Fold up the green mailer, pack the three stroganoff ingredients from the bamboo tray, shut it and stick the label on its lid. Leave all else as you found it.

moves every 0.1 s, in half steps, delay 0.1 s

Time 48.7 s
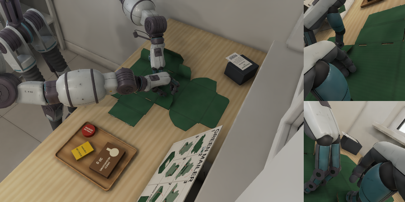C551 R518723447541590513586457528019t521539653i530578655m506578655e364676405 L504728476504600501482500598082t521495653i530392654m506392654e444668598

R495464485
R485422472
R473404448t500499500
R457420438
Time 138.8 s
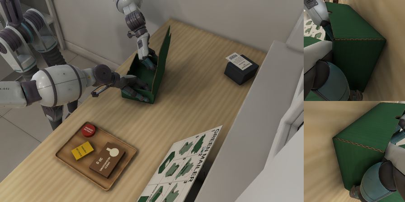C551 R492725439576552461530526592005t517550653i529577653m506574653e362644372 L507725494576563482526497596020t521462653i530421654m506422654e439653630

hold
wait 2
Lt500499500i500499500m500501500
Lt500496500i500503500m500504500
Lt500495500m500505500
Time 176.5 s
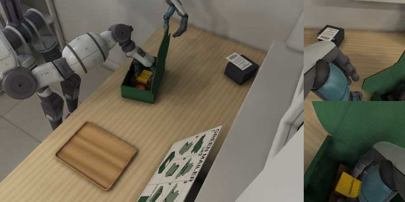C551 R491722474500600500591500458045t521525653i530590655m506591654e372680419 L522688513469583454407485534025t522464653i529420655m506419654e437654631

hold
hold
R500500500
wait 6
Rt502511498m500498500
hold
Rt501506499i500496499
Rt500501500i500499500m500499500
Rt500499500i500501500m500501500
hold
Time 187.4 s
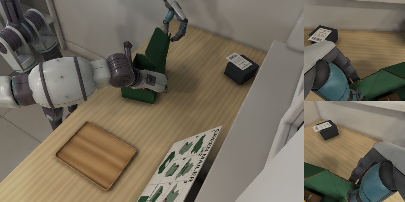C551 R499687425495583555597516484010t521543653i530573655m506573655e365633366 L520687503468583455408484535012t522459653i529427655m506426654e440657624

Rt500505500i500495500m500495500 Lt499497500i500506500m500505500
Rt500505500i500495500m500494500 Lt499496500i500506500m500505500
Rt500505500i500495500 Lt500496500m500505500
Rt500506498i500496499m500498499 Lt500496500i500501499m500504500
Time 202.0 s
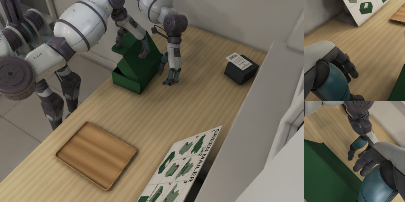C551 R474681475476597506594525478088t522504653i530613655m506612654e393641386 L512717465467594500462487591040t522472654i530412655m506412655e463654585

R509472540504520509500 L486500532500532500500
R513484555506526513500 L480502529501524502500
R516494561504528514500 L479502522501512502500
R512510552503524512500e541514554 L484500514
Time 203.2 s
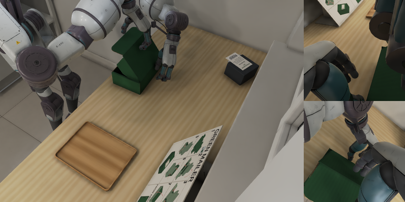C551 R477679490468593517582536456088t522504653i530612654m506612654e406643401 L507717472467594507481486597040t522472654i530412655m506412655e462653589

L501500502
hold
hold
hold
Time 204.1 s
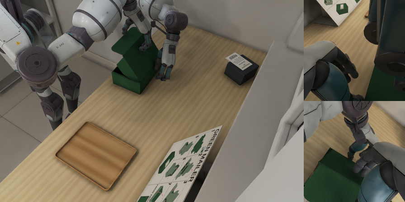C551 R478682491467593518581537455078t522510654i530606654m506610654e405645402 L506717473467594507481486597040t521472653i530412655m506412655e462653589

R468538516484500474500t500503500i500496500
R465540520483500470500t500506500m500497500
R467538519482500469500t500505500e485518500
R476534515479500463500t500505500i500496500m500497500e489512500
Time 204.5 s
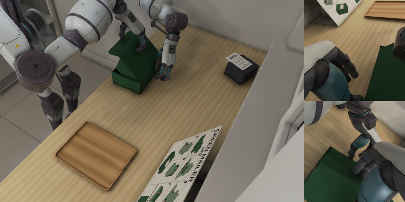C551 R472689493485599508586517453072t522513654i530603654m506607654e401649401 L506717473467594507481486597040t522472653i530412655m506412655e462653589

R488526507478500459500t500505500i500495500m500496500e495508502
R495520504479500461500e498508505
R499518503481500467500i500496500m500497500e501508506
R500514500483500470500t500504500i500496500m500497500e501506508
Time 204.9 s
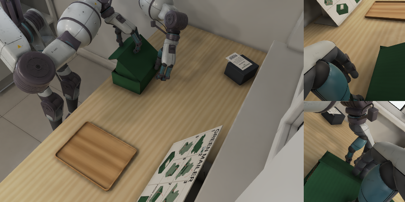C551 R470694494512599493587486453065t521516654i530599655m506603654e401651402 L506717473467594507481486597040t522472653i530412655m506412655e462653589

R504512498485500472500t500505500i500496500m500497500e503504507
R504512498486500473500i500497500m500497500e503504507
R504514498486500478500t501506499i500496499m500497499e504506509
R505510498486500478500i500497500m500497500e505504511
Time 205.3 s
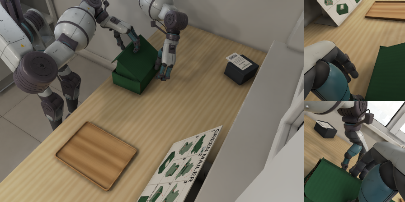C551 R471696494531594484582465455059t521518654i530595655m506600654e401652404 L506717473467594507482486597040t521472653i530412655m506412655e462653589

R505510496486502478500t501505499i500497500m500497500e505504511
R505510496489502479500t500505500e505502511 Lt501501500
R507510497489500481500t500505500i500497500m500497500
R507508497489500481500t500505500
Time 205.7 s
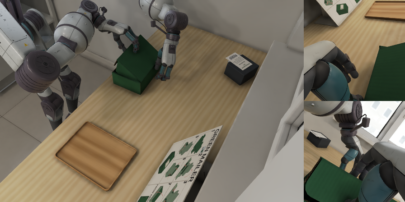C551 R472698493545586476575449459053t521521653i530592654m506596654e402652406 L506717473467594507482486597039t521471653i530412655m506412655e462653589

R507508495489500481500e492518512 Lt501502500
R503514497490502482500e482530514 Lt502502500
R497522499488502483500e477536517
R493530503487500480500e470542522 Lt502503500
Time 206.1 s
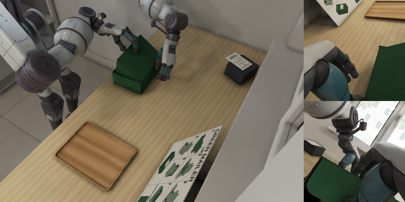C551 R473699493555578470568437462048t521524653i530590654m506595654e399657409 L506717473467594507482486597039t520471653i530412655m506412655e462653589

R491534504486500478500i500499500e466544522
R495526502491500484500t500504500i500496500m500497500e475532518
Lt503503501
R505502496
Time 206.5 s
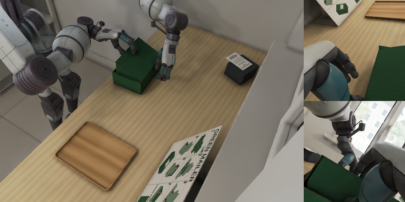C551 R471703494564568465560427467046t521525653i530590655m506593654e394663412 L506717473467594507482486597040t520472653i530412655m506412655e462653589

Ri500496499 Lt503503501
hold
hold
R498498501511502521500e462524497
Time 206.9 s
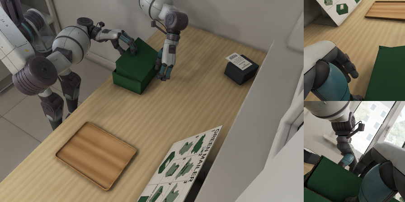C551 R471703494565568466560427467045t521525653i530590654m506592654e394663412 L507717473467594507482486597040t521472653i530412655m506412655e462653589

R495496502525502546500e430544496
R492496501532500558500
R494500501531498556500t501505500i500495500m499498500
R496508502527498547500t501504500
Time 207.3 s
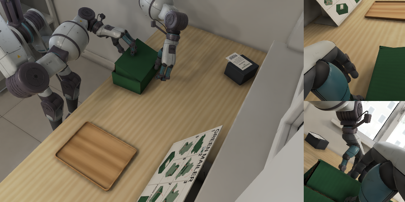C551 R469704495540589478578455457043t521528653i530589654m506592654e384669410 L506717473467594507482486597042t523474654i530412655m506412655e462653589

R496518502521500539500t500498500i500501500 Lt499499500
R496518502513500525500i500503500m500498500 Lt498498500
R499508503507500510500m500498500
Ri500501500
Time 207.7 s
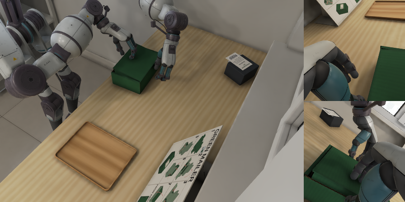C551 R467707496517598491586481453043t521527653i530590654m505591654e383670411 L506717473467594507481486597041t522473654i530412655m506412655e462653589

Rm500497500
hold
R500510500502500504500m501498500
R498524501504500509500
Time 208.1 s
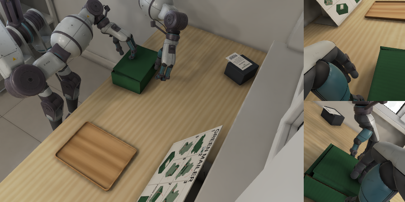C551 R467707496517598491586481453043t521527653i530590654m505590655e383670411 L506717473467594507481486597040t521472654i530412655m506412655e462653589

R498524501504500509500
R499512498
hold
hold
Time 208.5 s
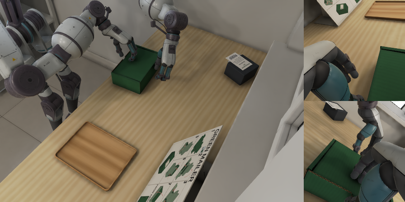C551 R467710496512599493587486453043t521527653i530590654m506589654e382671411 L506717473467594507481486597040t521472654i530412655m506412655e462653589

R495508502494498485500t500499500m499500500 L526464500t500498500m500501500
R490514502485496472500e489504494 L556428499t500495500i500504500m500505500
R486516504480496465500e488504497 L583416501i500505500
R488516503483496466500t500501500i500499500m500498500e488506499 L593438503500500500500t500499500i499500500m500501500
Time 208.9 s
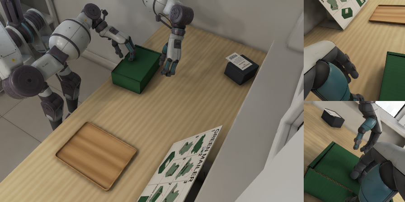C551 R466711496528595485584468457044t521526653i530590654m506590654e380671410 L516706473467594507481486597033t522469654i530415655m506416655e467648586

R495512502486498473500t500501500i501500500m500499500e492506501 L603452505t500493498i500503499m500502499
R503508497489500481500t501507499i500496499m500497499e496502502 L608460507t500499500i500501500m500501500
R519504489494500487500t501516497i500490498m500494498e504496498 L610464506i500502500
R532502484496500491500t502525494i499484497m500492498e508492494 L603468505499500498500
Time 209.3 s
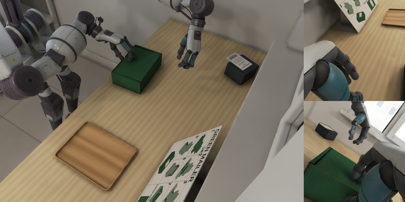C551 R467713496543588478578452461034t522532652i530586653m506587653e380672411 L538697475466594506481487597029t522466653i530416654m506417654e475639575

R542500477t502524494i500485497m500492498e512488493 L563482503
R551500473499500498500t501516496i500489498m500494499e515484489 L524492500
R559502470t500507499i500493499e519482487
R561504469t500499501i500498500m500499501e519484489
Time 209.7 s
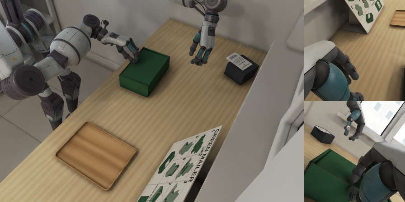C551 R477712491545586477577449461010t523547649i530576652m506579652e383669409 L546694475467594506481487597030t521467654i530417654m506417655e477635569

R562504466t499495502i500501501m500500502e518484490
R558504468t499493503i500503502e518484490
R550504474t499495502i500502501e515486494
R539504479m500499501e511488495
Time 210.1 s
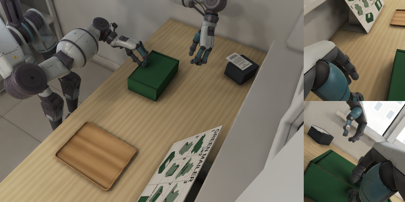C551 R488712485545586477577450461018t522541652i530578654m506579653e386666407 L546694475467594506481487597030t521467654i530417654m506417655e478635569

R523504488
R508500494t500502500i500498500m500499501
R493480503
R486456502502496504500m500498500
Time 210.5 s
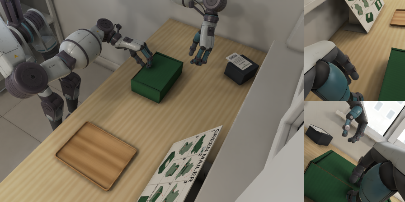C551 R490711484545587477577450461016t522541652i530576654m506578654e387665407 L546695475467594506481487597030t521467654i530417654m506417655e477635569

R493446475502478514500t500503500i500498500m500498500e497452434
R507454442501460528500t500503499m500498499e493412389
R513468435503460527500t500499501i500501501m500498500e489410396
R508484464503476516500t500501501i500498501m500496500
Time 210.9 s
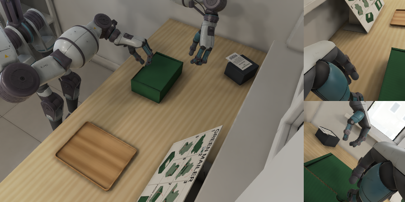C551 R490702476536592486590462478012t522544652i530575654m506576654e386652390 L546694475467594506481487597030t521467654i530417654m506417655e478635569

Rm500497501
Rt500503500i500495500m500496500
Rt500504500i500495500m500496500 L502498504
Ri500495500m500495500
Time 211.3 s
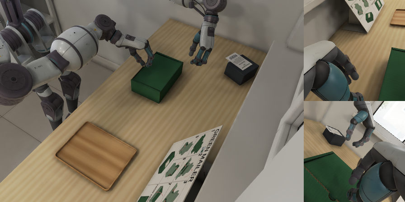C551 R491702475534593487592464482006t522545653i530571655m506571654e386649388 L547694475467594506481487597030t521467654i530417654m506417655e478635569

Rt499503500i500495500m500496500
R499500498t499504500i500495500m500495500 L499500498
R503496488501492506500i500496500m500496500
R509490470502480514500t500502500i500498499m500499500 L502500499
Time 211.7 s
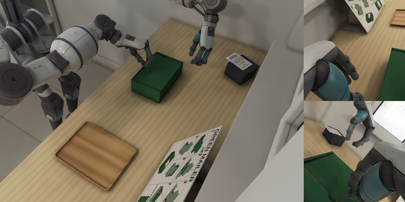C551 R491702474532594488593466483000t521549653i530566655m506566654e385649387 L546694475467594506481487597030t521467654i530417654m506417655e478635569

R512486453503472521500t502513495i500490496m500496498
R511488449503468523500t503524490i499483493m501492496
R510488452503468523500e498420446
R510486452503470523500t502514495i499489496m500497499e502416451
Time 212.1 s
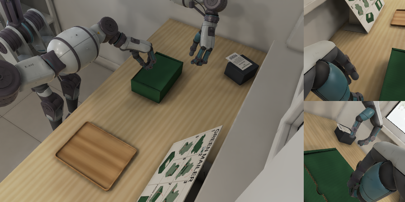C551 R492699465520598495598480503000t520553652i530564654m506562653e384634376 L547694475467594506481487597030t521467654i530417654m506417655e478635569

R512484449504466524500t501506498i500494498m500501501
R514484443504460529500t501499500i501499500m499503502
R516484443503464527500m500503501
R513486464503478516500t500499499i500499499m500502500
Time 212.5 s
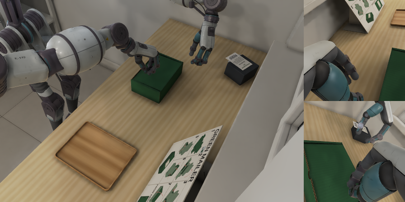C551 R494696454503600499596497528000t521550652i531565655m506564654e387616369 L547694475467594506481487597030t521467654i530417654m506417655e478635569

R503496488503492507500
hold
Rt501502500
Rt502509498i499495498m500497499 L500498500
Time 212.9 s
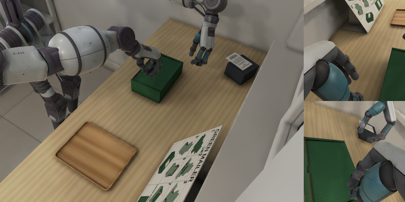C551 R495696453500600500595500531000t520549652i531564654m506565654e388613368 L547694475467594506481487597030t521467654i530417654m506417655e478635569

Rt503519493i499487495m500494497
B506499500
Rt502510496i500492497m500498499 B520497500
Rt501501499i499498499m500501500 B535495500
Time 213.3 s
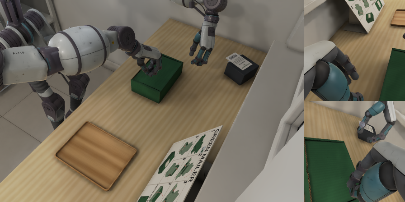C551 R496695452500600500595500531000t520553651i531563654m506562653e390613366 L548693474468594506481487597030t522467654i530417654m506417655e480635567

Rt500498500i499501500m500502501 B544494500
Rt500498500 B542494500
B530496500
Rt501500500
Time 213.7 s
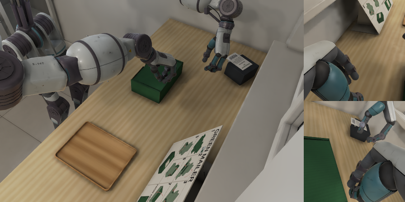C551 R513698442499600501595501531000t520550651i530565654m506564654e404613358 L565696464466594507482486597030t522467654i530417654m506417655e494635559

Rt502507498i500495498m501498499
Rt503518493i500488495m501494497
Rt504526489i499483492m501492496
Rt503517493i499488495m500495498
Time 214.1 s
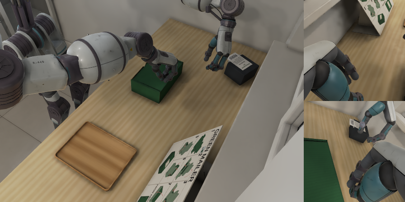C551 R510695444500600500595500531000t520554650i533562653m506563653e404613358 L562693466468594506481487597030t522467654i530417654m506417655e494634559

Rt501509497i498494498m500498499
Rt500501499i497500500m499500500
Rt500495501i498502501m500502501
Ri499502501
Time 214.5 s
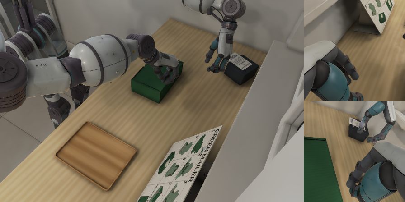C551 R512696443500600500595500531000t519552651i532564654m506564653e404613358 L564694464467594506481487597030t522467654i530417654m506417655e494635559

hold
R502502499t501500500i500499500m500499500 L502502499
Rt502513496i499491496m500496498
Rt503523491i499484492m500492496 L502498495497500499500
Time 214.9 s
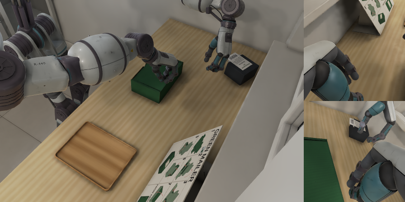C551 R511696443500600500595500531000t520551651i531564655m506564654e404613358 L563694465467594506481487597030t522467654i530417654m506417655e494635559

Rt504525490i498483492m501492496 L500494491493502499500
Rt503516494i498489496m501495498 L501492487488502497500e491516495
Rt502507497i496497499m500498499 L503490481483502496500e487524495
Rt500499500i497501501m499500500 L503490477480502494500e482530495
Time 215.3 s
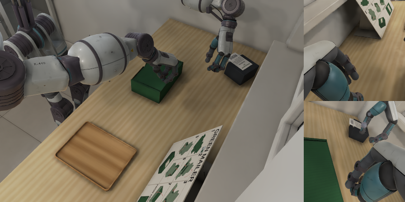C551 R511696443500600500595500531000t520555650i533561654m506563654e404613358 L564693462469595499482495598030t522467654i530417654m506417655e493637558

Rt500494501i498504501m499502500 L509486476477502493500e482532495
Ri500503501 L513482479472500491500e478534494
Rm500501501 L514484483469498490500e474540496
Rt501499500i500499500 L519480487468496488500e470544496
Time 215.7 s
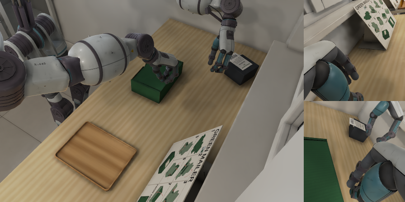C551 R511696443500600500595500531000t519550651i532565655m505565654e404613358 L567689456475595481483515597030t522467654i530417654m506417655e489644557

Rt502512496i499491496m501496498 L523484498468494486500e467548495
Rt504523491i498484493m501492496 L530490509467490484500e462552497
Rt504525490i498484492m501492496 L535490520467486484500e459552496
Rt503515494i498490495m501495498 L539494533469484483500e457554497
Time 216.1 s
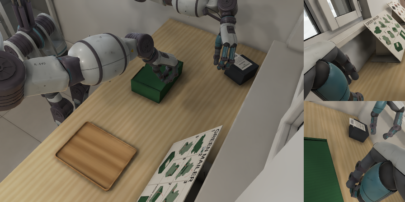C551 R511696443500600500595500531000t520556649i534561654m505563653e404613358 L573685456487590458480539590030t522467654i530417654m506417655e481654556

Rt501506498i497496498m500498499 L541504550470480482500e454554499
Rt500498501i497502501m500499500 L543512564472478482500e450554500
Rt500493502i499504502m500501501 L545514577475474483500e450550500
R500500500 L540524587479472483500e448550501
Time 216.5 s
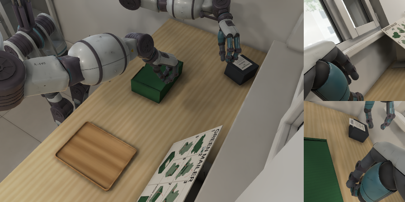C551 R511696443500600500595500531000t519555650i532564654m505564654e404613358 L583686468506580440474559576030t522467654i530417654m506417655e472665556

Rt500494501m500501500 L535534596482472484500e447550504
L532538602486472484500e449544503
Rt501506498i499495498m500498499 L526544604490470487500e450540505
Rt503518494i498487495m500494497 L521544602493470488500e451536504
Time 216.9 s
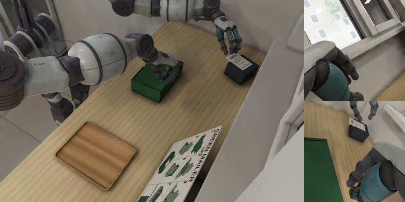C551 R511696443500600500595500531000t519550651i532565655m505565654e404613358 L591692489527571435467570563030t522467654i530417654m506417655e461674557

Rt504527489i498482491m501491495 L513546599494474492500e455532502
Rt503520492i498486493m501493496 L508546593497476493500e460528502
Rt502510496i496494497m501496498 L504540579499480494500e464524503
Rt501499500i496504501m500498499 L500532565500484496500e470518502
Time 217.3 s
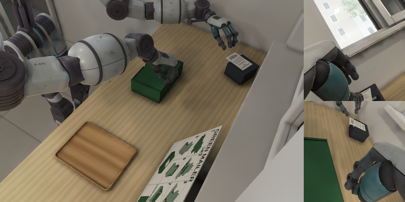C551 R511696443500600500595500531000t519560648i534557652m505564654e404613358 L593701508541567439461574555030t522467654i530417654m506417655e453680557

Rt500492503i498506503m500501501 L498526551501486497500e477514503
Rt500490503i500505503m500501501 L499516533e484508503
Ri501505502 L499508513502496499500
Rt500491502m500501500
